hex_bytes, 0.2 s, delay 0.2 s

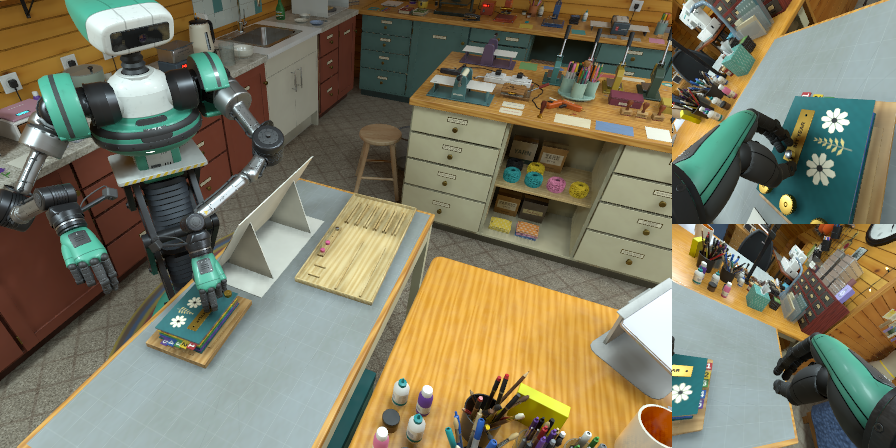R -494 699 674, 15 97 -20, 64 -25 -73, 4, tips 15 37 124, 23 56 126, 6 56 126, -10 40 66, -21 39 60. L -336 895 800, 0 100 0, -46 0 89, 19, tips 14 -29 124, 25 -64 126, 6 -63 125, -10 -40 58, -22 -40 53. Base. Camera 977, 1 61 79, 100 -1 0

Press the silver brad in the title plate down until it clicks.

800800800800800800F628008008008008008008008008008008008008008008008017E178C82C808801CB480080080080080080080080080080480280C8027FF810800800800
